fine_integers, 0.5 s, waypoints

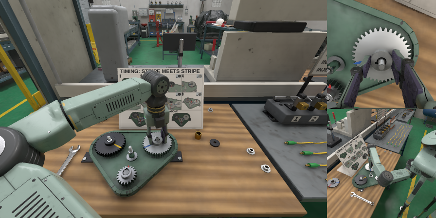R 625 133 58, 0 0 -100, 53 -85 0, 43. Base. Camera 243 20 483, 80 18 -57, 22 -98 0
62522,13277,5811,30186,8673,-24,4293,0,0,0

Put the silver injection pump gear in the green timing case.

62470,13262,5852,30163,8663,15,5714,-25,43,-10
